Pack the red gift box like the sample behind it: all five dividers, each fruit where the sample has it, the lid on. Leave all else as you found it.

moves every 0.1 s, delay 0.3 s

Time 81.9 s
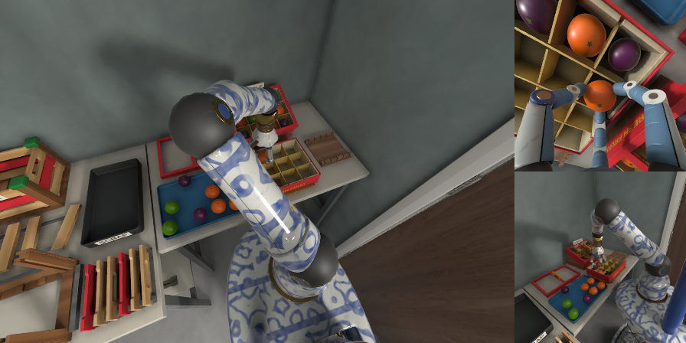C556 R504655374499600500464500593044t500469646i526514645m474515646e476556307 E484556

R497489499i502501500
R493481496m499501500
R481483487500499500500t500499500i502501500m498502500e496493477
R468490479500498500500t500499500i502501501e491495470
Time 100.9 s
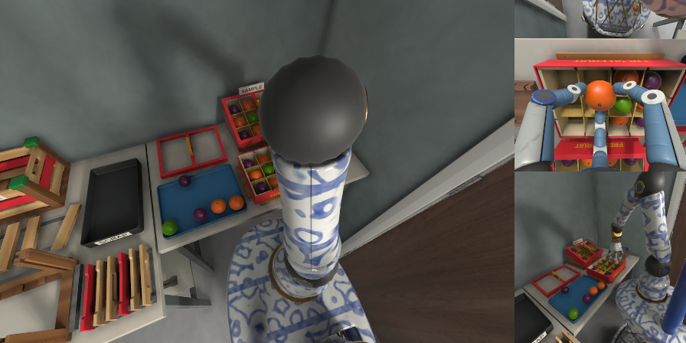C556 R528650351499600500401499515044t500469646i526514646m474515646e505536294 E484556

hold
hold
Rt500505499i493496498m506496498
R499500500t500502499i498499499m502499499
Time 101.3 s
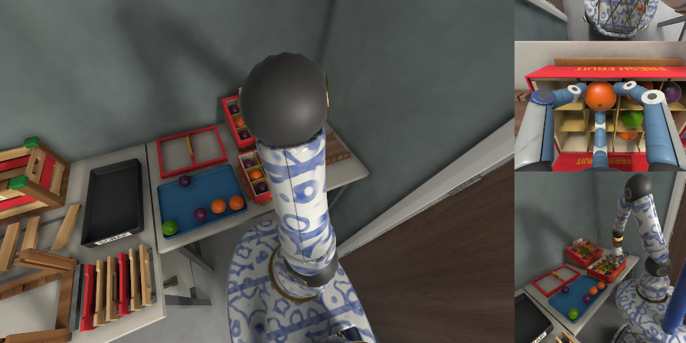C556 R529655351500600500401500515044t500470646i526515646m473515646e503538297 E484556

Rt500499500i501500500m499500500
R499498500t500499500i501501500m499501500
R497489499t500498500i501501500m498501500
R494481497500501500500t500497500i503502500m497502500
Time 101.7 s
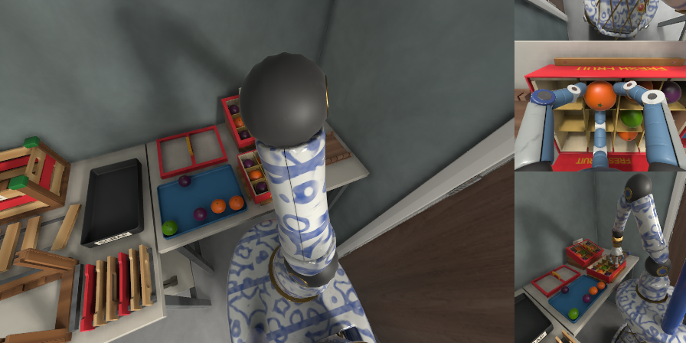C556 R529655351500600500401500515046t500469646i527515646m473515646e503538297 E484556

R482483492500503500500
R469489486500504500500t500498501m498501501
R460494482500505500500i502501500e514493474
R456498480500505501500t500499500e512496479
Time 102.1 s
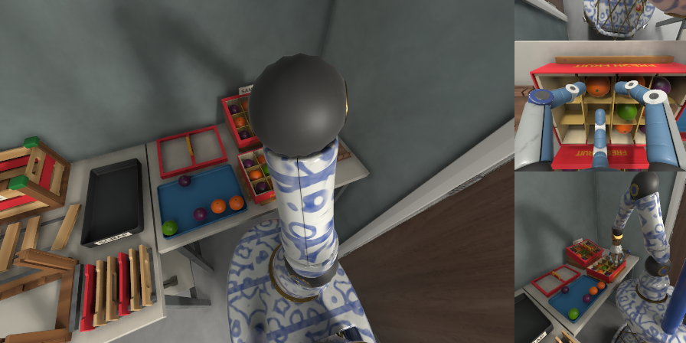C556 R525649349500600500402500518052t500466646i529517646m470517646e507535289 E484556

R453500478500505501500t500499500e505498482
R453499478500506500500
R453499478500506500500
R453500479500505501500
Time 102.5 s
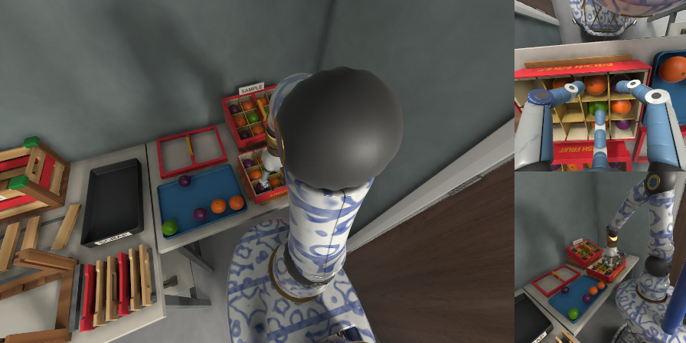C556 R506648341500600501403500525055t500465646i531518646m469517647e511532279 E484556

R453500479499505501500
R453500479499505501500
R452500478500505501500
R453500478500505502500e479509481
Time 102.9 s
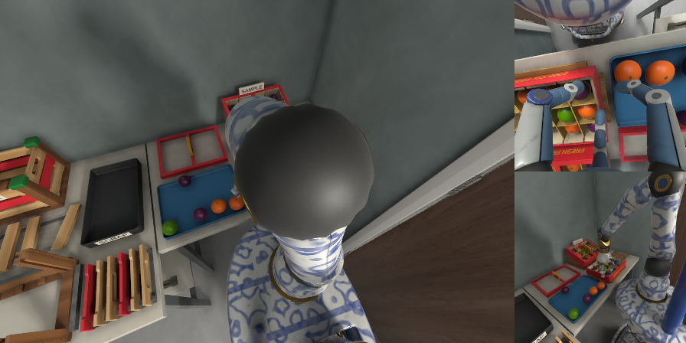C556 R485648331501600501406501534055t500465646i531518646m469517647e501534270 E484556

R453501478499505502500e478511482
R452501479499505501500
R452500479499505501500
R453501478499505501500
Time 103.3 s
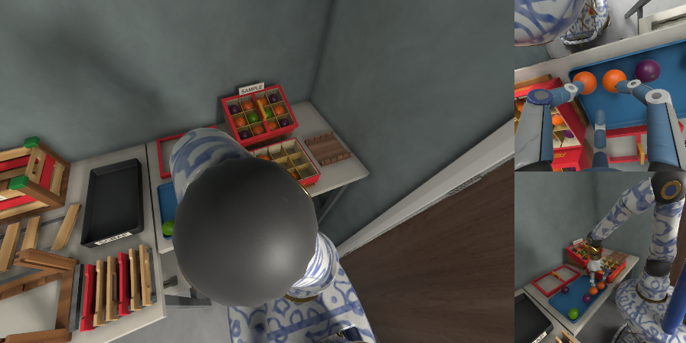C556 R465648322501600501409500542055t500465646i531518646m469517647e491539261 E484556

R453501478499505501500e478516483
R453501478500505501500e478518483
R455503479500505501500e480517487
R459504482499505501500e481517490
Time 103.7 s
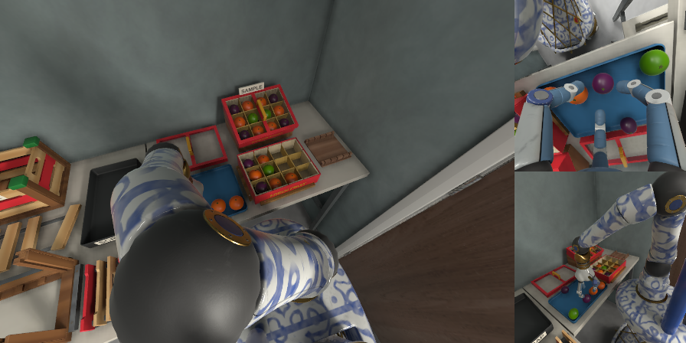C556 R444648313501600500413501550055t500465646i531518646m469517647e481545253 E484556

R470508487499503501500e484514494
R483511492499502501500e488510498
R492508497
hold
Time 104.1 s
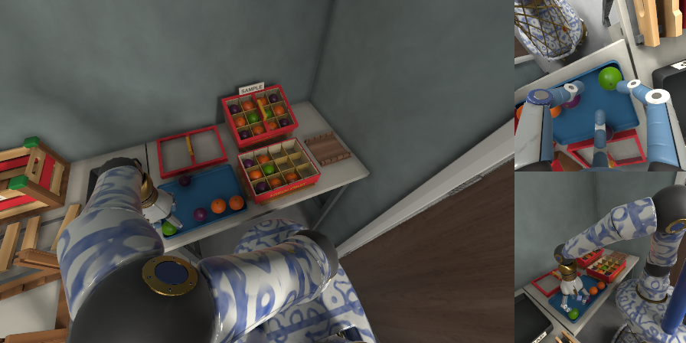C556 R427649305501600501417500556055t500465646i531518646m469517647e473553248 E484556

R500500500
hold
hold
hold
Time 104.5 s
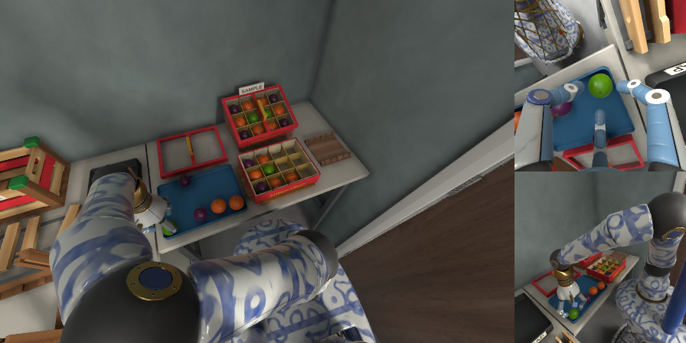C556 R425651305500600500417500556055t500465646i531518646m469517647e472554248 E484556

hold
hold
hold
R500510500
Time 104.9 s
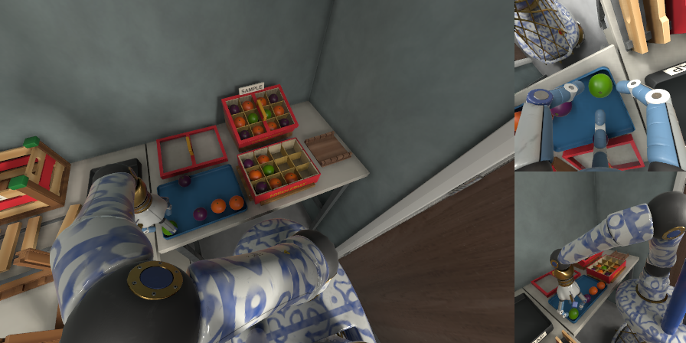C556 R425651305500600500417500556055t500465646i531518646m469517647e472554248 E484556

R500519501500499500500
R500519501
R501515500
R501508500
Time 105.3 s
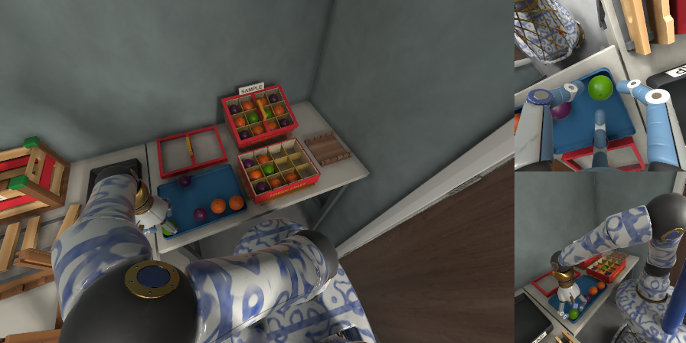C556 R425656305500600500417500556055t500465646i531518646m469517647e470555248 E484556

R500502500
hold
hold
Rt500505500i495497500m505497500
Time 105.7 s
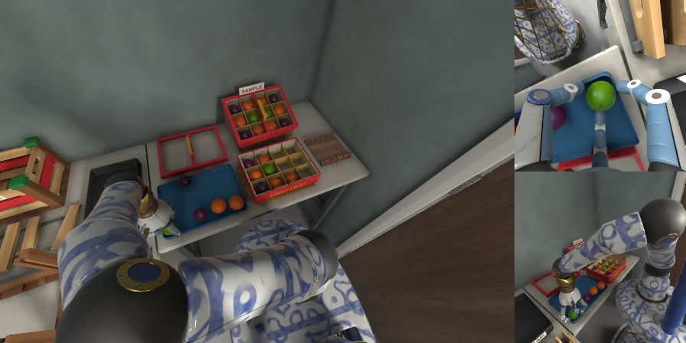C556 R425660305500600500417500556055t500465646i531518646m469517647e468557249 E484556

Rt500511500i490495500m510494500
Rt500512500i490494500m511494500
Rt500505500i495497500m504498500
Rt500501499i496498498m504498498
Rt500504497i492495496m509495495
Rt500507496i490494495m511494494
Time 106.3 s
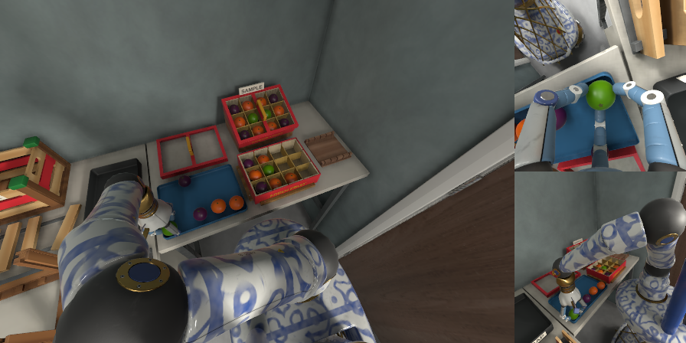C556 R425660305500600500417500556041t500473647i525515647m475514648e468557249 E484556

hold
R500494500m509495496
R500484500e506496497
R502474501t500507498m509495497e511491497
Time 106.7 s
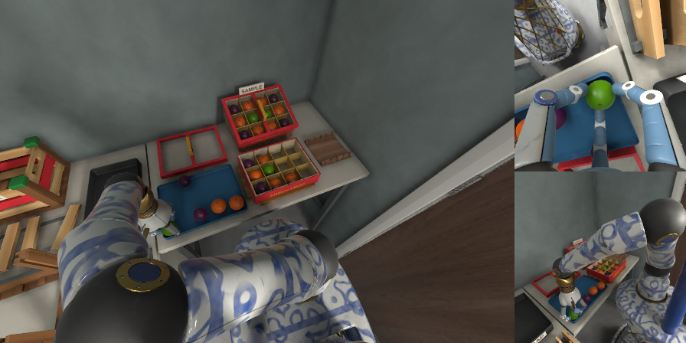C556 R425660305500600500417500556039t500472646i525514646m476513646e468557249 E484556

R504466503e516487499
R512467509500502500500
R525477516500503500500
R535487521500503500500
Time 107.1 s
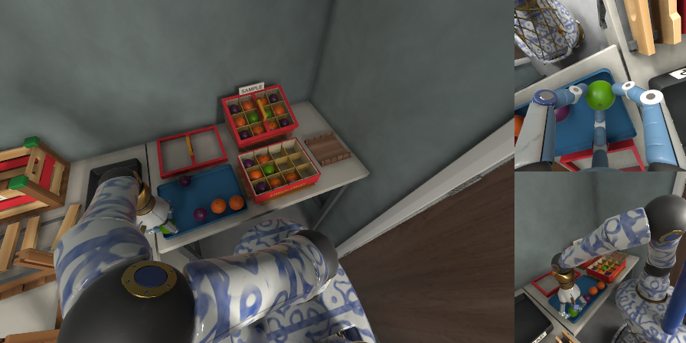C556 R425652305500600500417500556039t500472646i524514646m476513646e473553248 E484556

R540495525500504500500e514487511
R542499528500505499500e510490512
R543500528500505499500e510491514
R544500528500504499500e510491515
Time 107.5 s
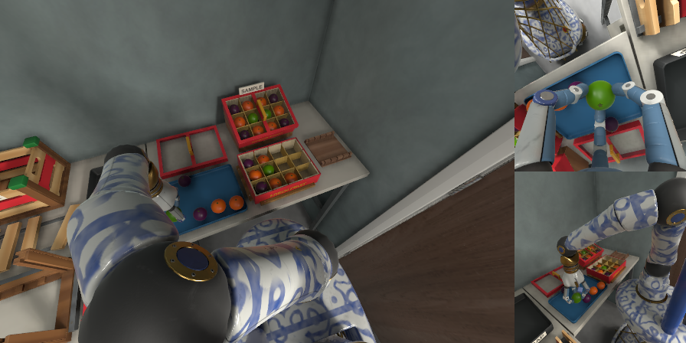C556 R437643312499600500419499559039t500472646i524514646m476513646e481546252 E484556

R544499527501504499500e509492516
R543500528501505499500e509492517
R543500528500505499500e507494519
R543499528500504500500e506495520
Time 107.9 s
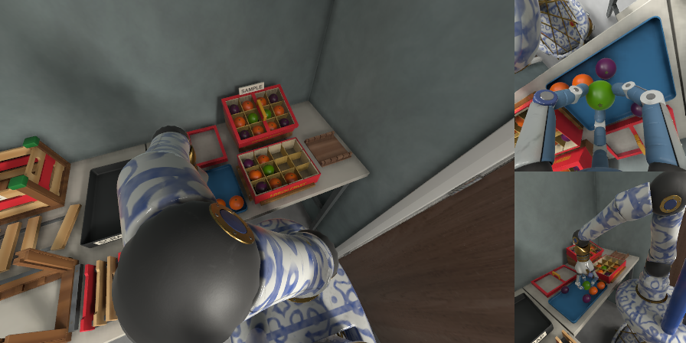C556 R457643324499600499424500565039t500472646i524514646m476513646e486541259 E484556

R544500527501504500500
R544500528501505499500
R543500528500505499500
R543500528500504499500
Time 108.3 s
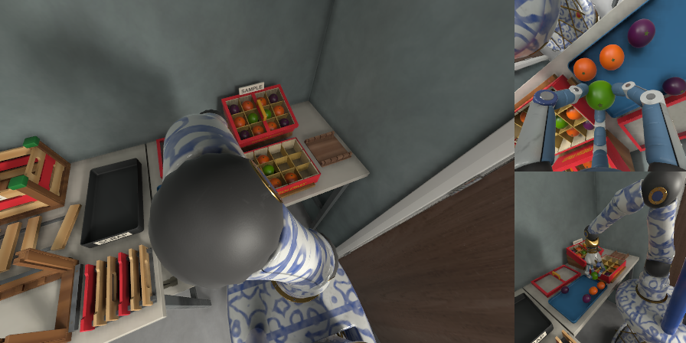C556 R476643336499600499428499570039t500472646i524514646m476513646e490538269 E484556

R543500528501504499500e499503526
R543500528501505499500
R543500528500505499500
R543502528500504499500
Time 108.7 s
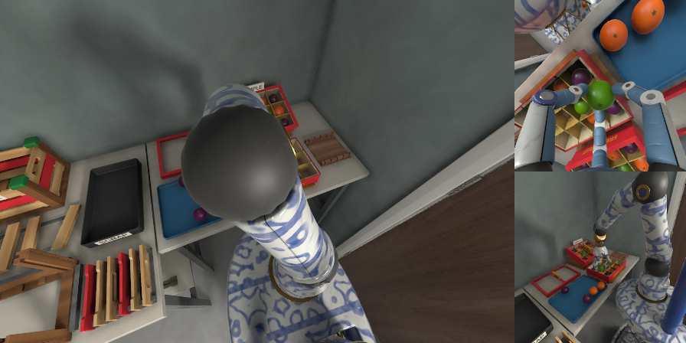C556 R496643348499600499433500574039t500472646i524514646m476513646e492538281 E484556

R541505526500504499500e498510534
R533512521501504500500e496512533
R522522514
R512526507501501499500
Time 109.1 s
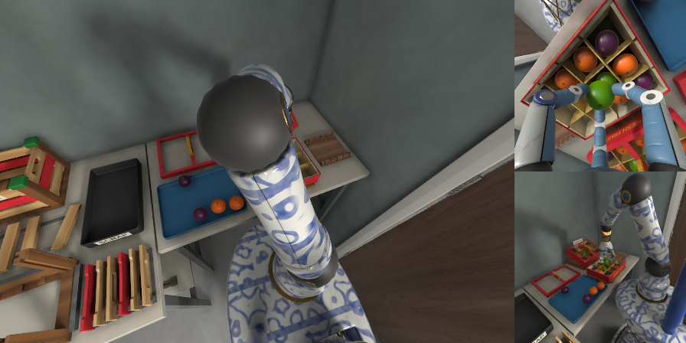C556 R515644360499600499438500579039t500472646i524514646m476513646e492541296 E484556

R505523502500501499500
R501515499
R500506499
hold
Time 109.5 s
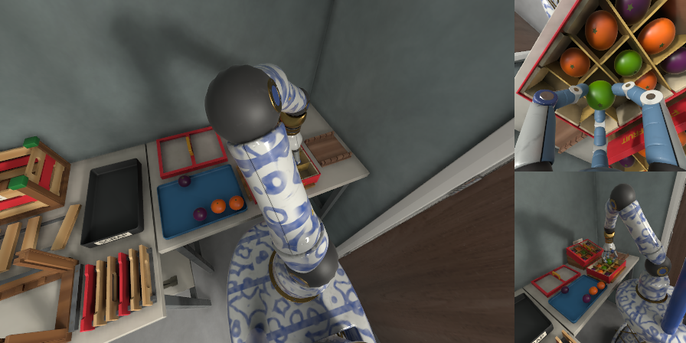C556 R524653365500600500441500581039t500472646i524514646m476513646e491546307 E484556

hold
hold
Rt500503499i495497498m505497498
R499501501t500499500i499500500m501500500
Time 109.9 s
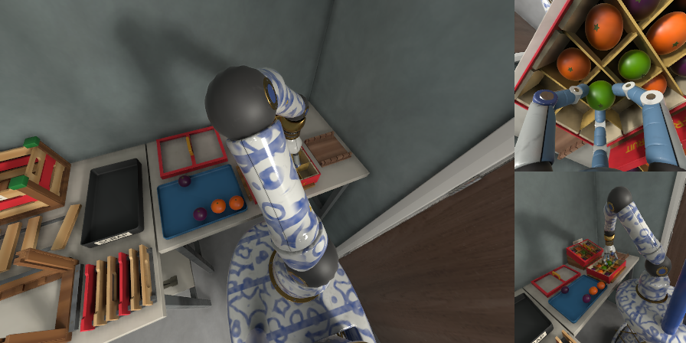C556 R524655365500600499441501581039t500473645i524514646m476514646e491546308 E484556

Ri501500500m499500500
R499499500t500498500i501501500m499501500
R497490498t500498500i502501500m498501500
R493480495t500497500i503502500m498501500
R481482487501502500500t500493501i507504500m493504500e498490473
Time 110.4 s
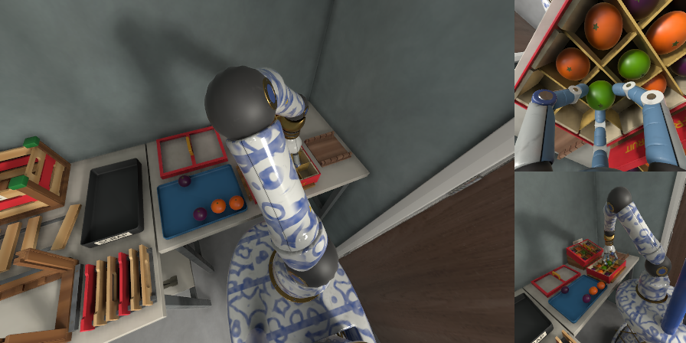C556 R524655365500600499441501581042t500472645i525515646m474514647e491546307 E484556

R469490479500504500500t500493501e494491467
R461495473500505500500e494492464
R458498470500506500500e493493463
R457500469500506500500t500498500e493496464
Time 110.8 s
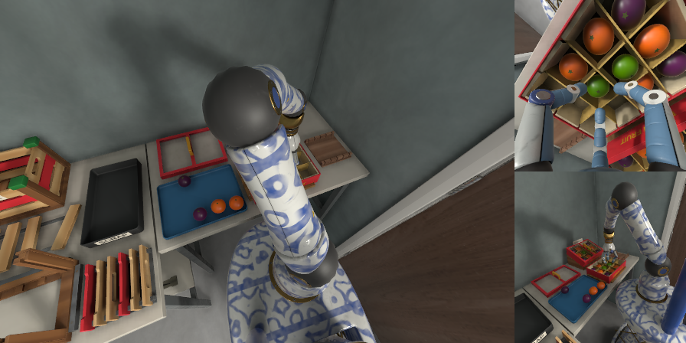C556 R517649361500600500443500582052t500466646i530517646m470517647e490542296 E484556

R456500469500505501500e493498465
R456499469499505501500
R456499469499505501500
R456500469500505500500
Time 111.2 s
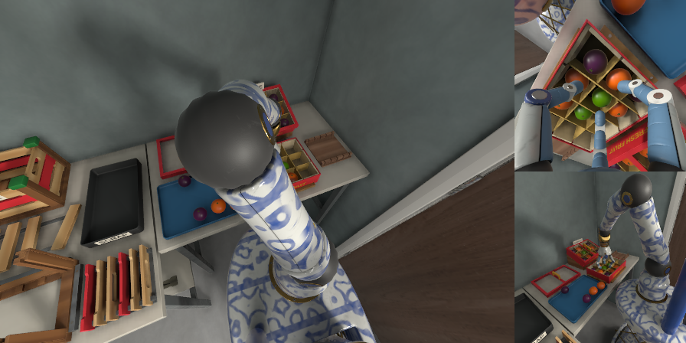C556 R499648348500600501451500587059t500463646i532519646m467519647e487540279 E484556

R456500470500505500500e488509467
R457501471499505501500e489510470
R461503473499505501500e491510475
R472507481e492508484
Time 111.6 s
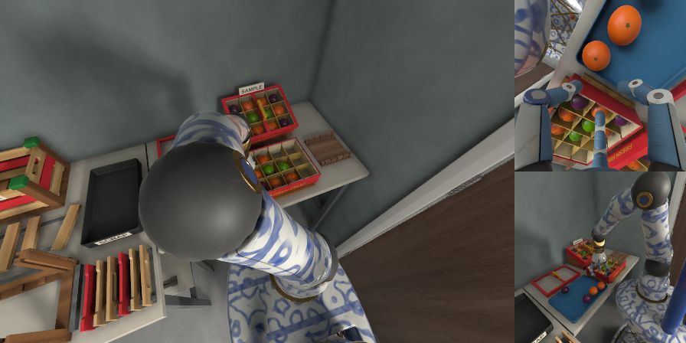C556 R479648335501600501458500591060t500462646i532519646m467519647e482543264 E484556

R483510488499501501500e493506494
R493507495e496502499
Re500500501
R500500500
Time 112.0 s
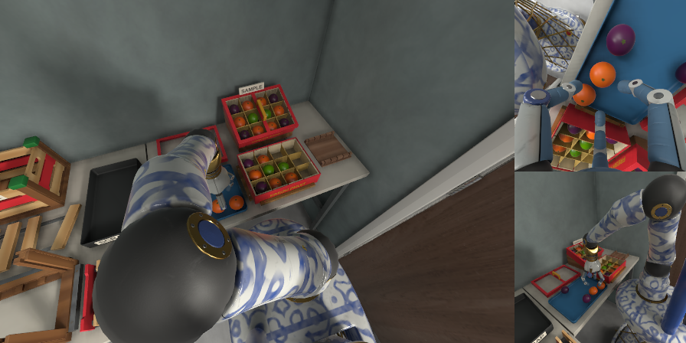C556 R464650325501600500463500593060t500462646i532519646m467519647e478547256 E484556

hold
R500502500
R500512500500501500500
R499521500
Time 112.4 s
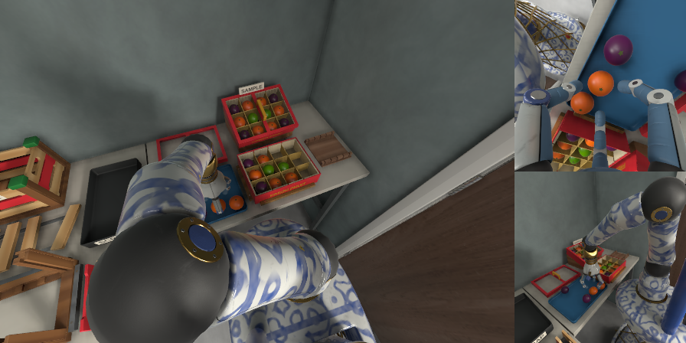C556 R463651324500600500464500593060t500462646i532519646m467519647e478547256 E484556

R499521500
R500516500
R501509500
hold
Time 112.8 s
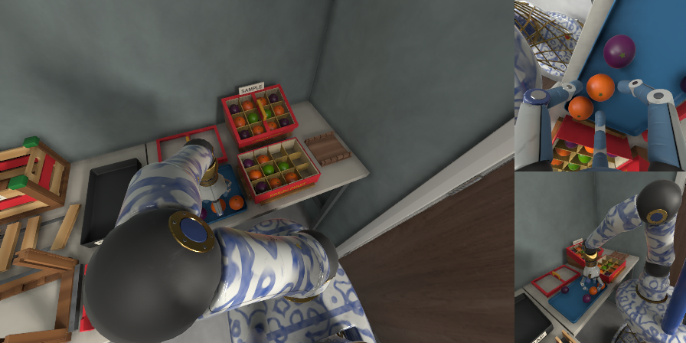C556 R463658324500600500465500594060t500462646i532519646m467519647e474549259 E484556

R500500500
hold
Rt500502500i498499500m502499500
Rt500507500i493496500m507496500
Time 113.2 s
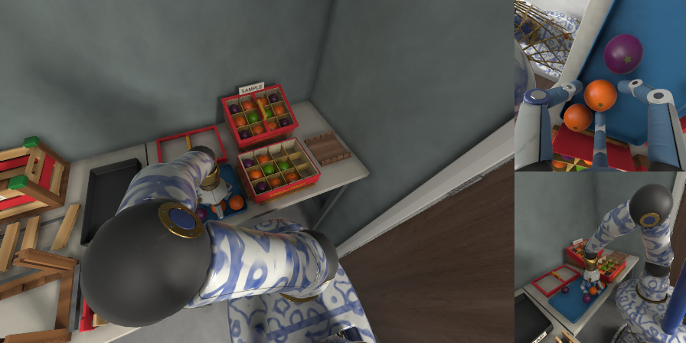C556 R463661324500600500464500593060t500462646i532519646m467519647e473549260 E484556

Rt500511500i490494500m510494500
Rt500511500i490494500m510494500
Rt500499500i500499500m501500500
Rt500502499i496497498m505498498
Rt500506497i491495495m509495495
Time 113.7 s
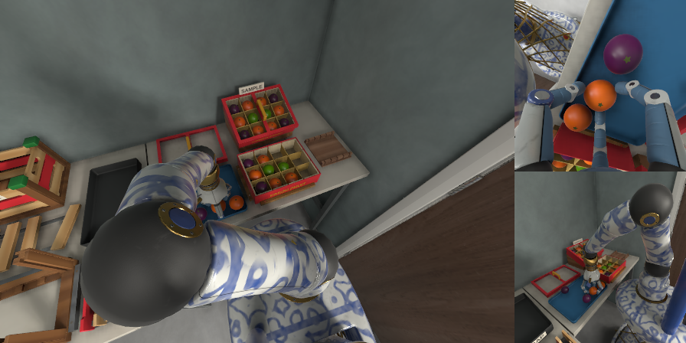C556 R463661324500600500464500593046t500469647i527516647m473515647e473549260 E484556

Rt500508497i489494495m510494495
R500498500i490495496m509495496
R500489500
R500479500i491496497
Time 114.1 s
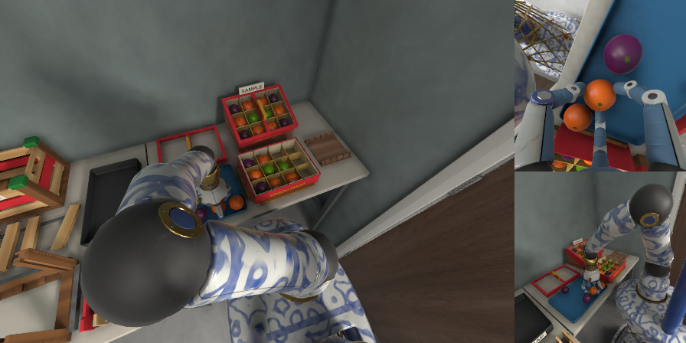C556 R463661324500600500464500593045t500469646i526515646m474515646e473549260 E484556

R502469502e514492488
R504463505e516491488
R512469513e513491500
R521479523
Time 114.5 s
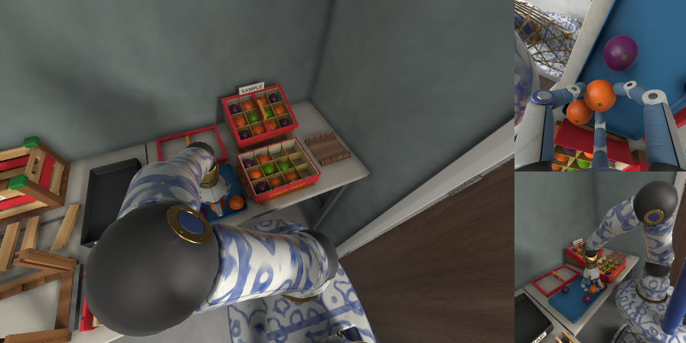C556 R463655324500600500465500593044t500469646i526515646m474515646e478546257 E484556

R529490531
R534497534
R535500536
R535500536e499499534
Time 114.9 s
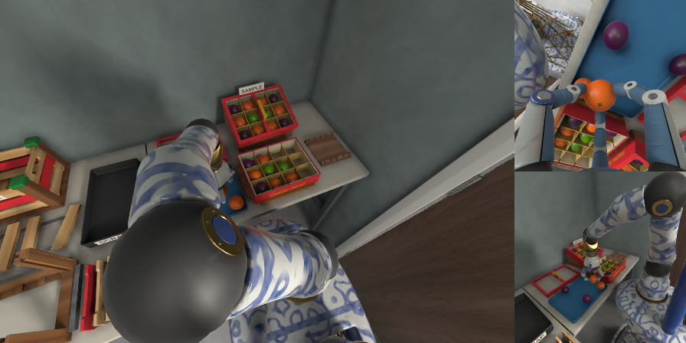C556 R470643331499600500465500593044t500469646i526515646m474515646e483543262 E484556

R535500536e498501534
R535500536e499503535
R535500536e500505536
R535500536e500507537
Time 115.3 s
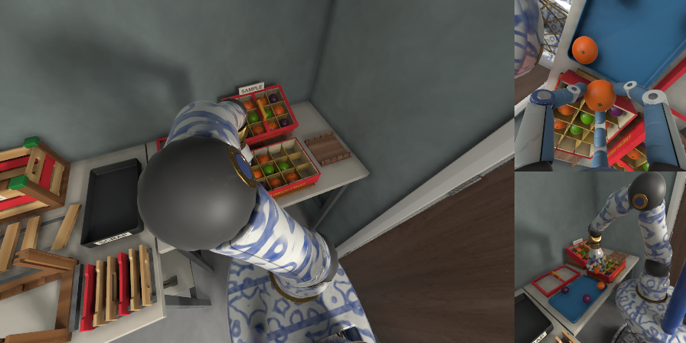C556 R486643347499600499465500593044t500469646i526515646m474515646e483542278 E484556

R535500536m508494497e501509538
R535501536e503511538
R534503534e505513538
R531507531e505514537
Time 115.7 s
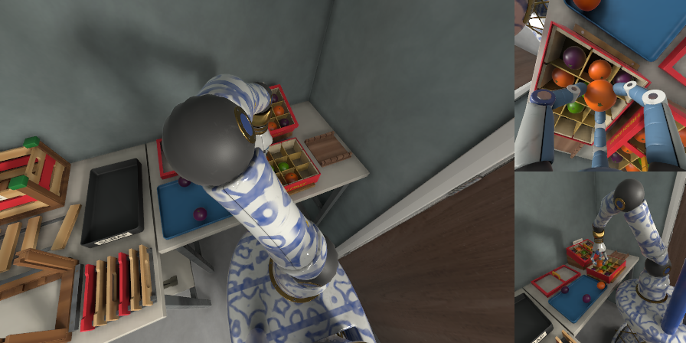C556 R502643363499600499464500593044t500469646i526515646m474515646e484545295 E484556

R522517523
R513526513
R506525505
R502519501
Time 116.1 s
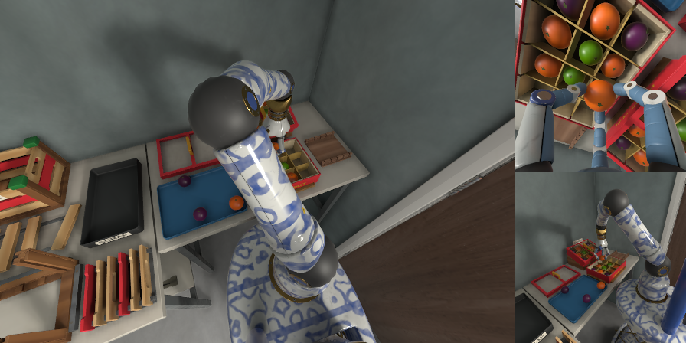C556 R516646377500600500465500593044t500469646i526515646m474514646e485551311 E484556

R500510500
R499503499500500500500
hold
hold
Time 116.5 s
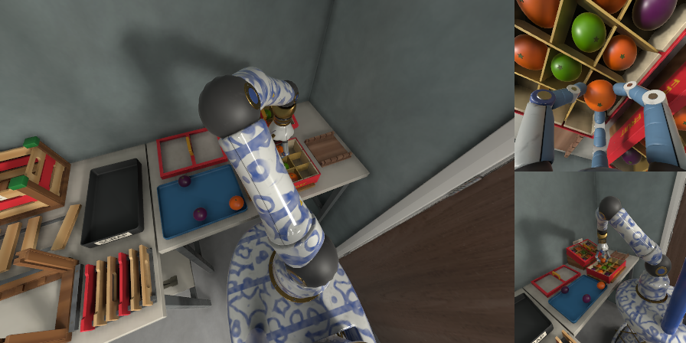C556 R518655380500600500465500593044t500469646i526515646m474514646e485554316 E484556

R500501500t500503499i496497499m504497499
R500500500t500501500i500500501m501500500
Rt500499500i501501500m499501500
R499498499t500499500i501501500m498501500
R497490499t500499500i502501500
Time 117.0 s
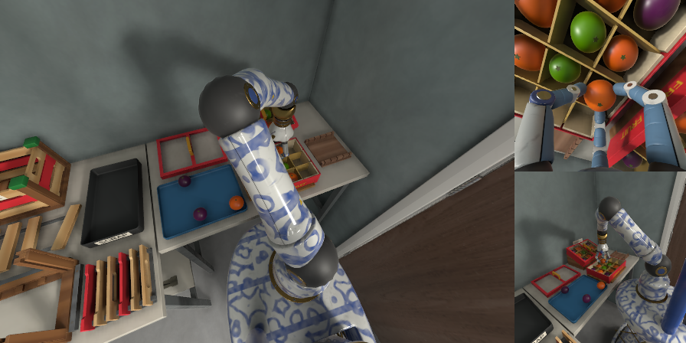C556 R518655380500600500464500593045t500469646i526515646m474514646e485554316 E484556

R492481497
R479482493500499500500t500499500i502501500m498501500e493493481
R466490488t500498500e487495477
R456496485500499500500i502501501m498502501e485496475
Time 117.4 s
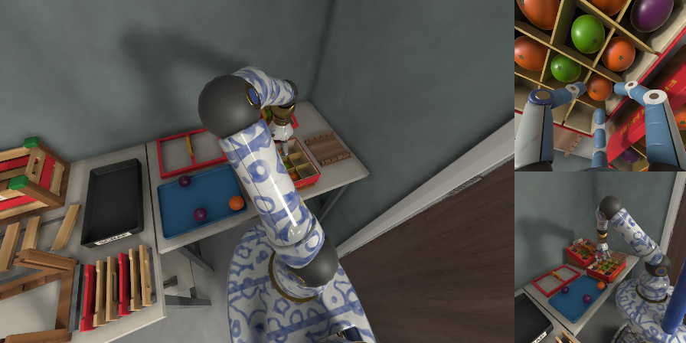C556 R517651379500600500465500594048t500467646i528516646m472515646e486552313 E484556

R452498483t500499501e485498475
R451500483500499500500e486499476
R451500483500498500500e486500477
R451500483500498501500e487502478
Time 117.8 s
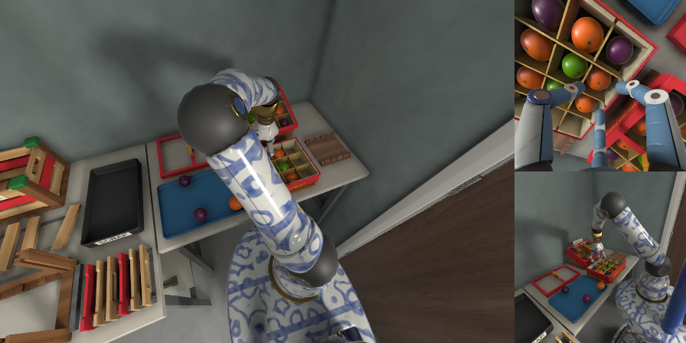C556 R498648373500600500463500593053t500466646i530517647m470517646e479550302 E484556

R450500483e487504480
R450500483499499501500e487505481
R451500483499498500500e487506483
R451500483500498500500e488507483
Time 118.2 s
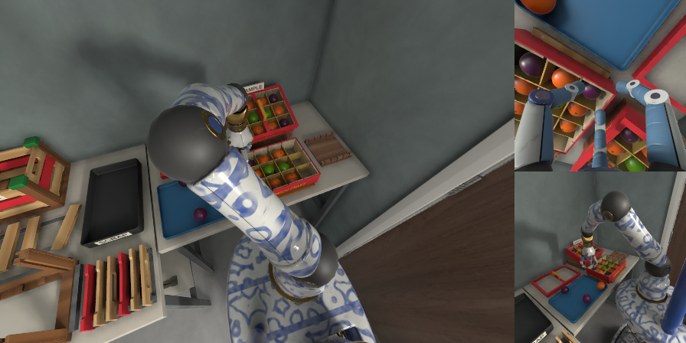C556 R476648366500600501461499592053t500466647i530518647m470517647e473551292 E484556

R451500482e488508484
R451500483500499501500e487509486
R451500483500498501500e487510489
R453501484e487512490
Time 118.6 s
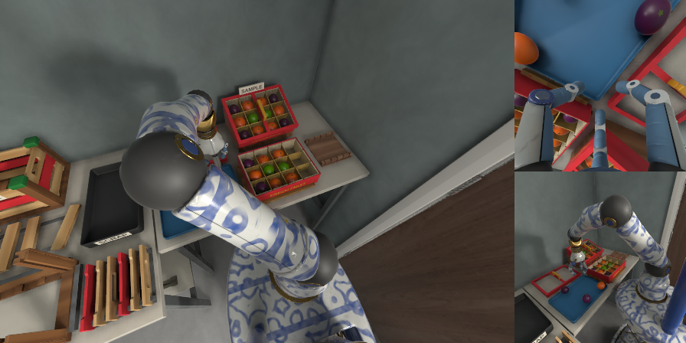C556 R454648358501600500459500591053t500466647i530518647m470517647e467555284 E484556

R458503485500499501500e488513493
R469507489e490511496
R482510493499499501500
R493507498
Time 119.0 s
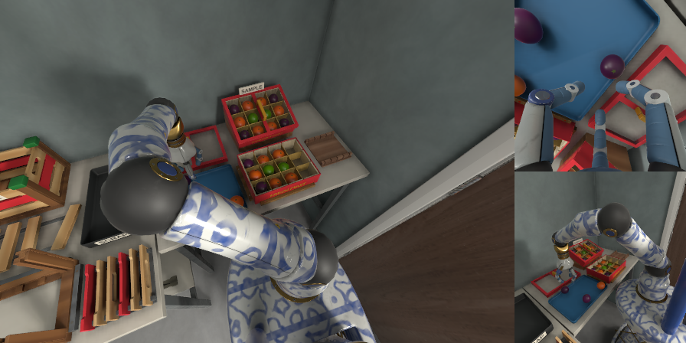C556 R433648351500600501457500590053t500466647i530517647m470517647e461560279 E484556

R498502500
hold
hold
R502510500501500500500
